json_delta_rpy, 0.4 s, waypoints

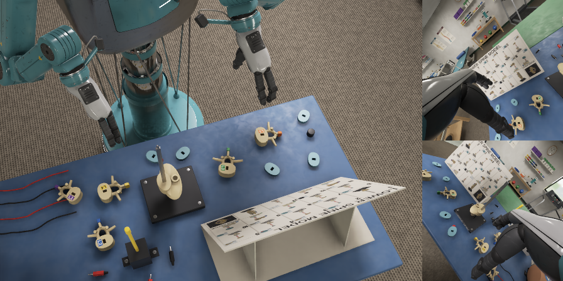R 361 -254 214, -5 0 -100, 100 0 -5, 96, tips 15 -12 123, 21 106 124, 4 106 125. L 506 73 311, 0 0 -100, -100 0 0, 96, tips 15 12 123, 21 -106 124, 4 -106 125. Base. Camera 972 -352 1151, -40 27 -87, 54 84 1

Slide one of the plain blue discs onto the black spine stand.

{"right": {"rotation": {"roll": 0.0, "pitch": 0.1, "yaw": 0.0}}, "left": {"position": {"x": -0.2, "y": -0.7, "z": 0.0}}, "base": {"forward": 88.5, "left": 9.8, "turn_left": -11.0}}
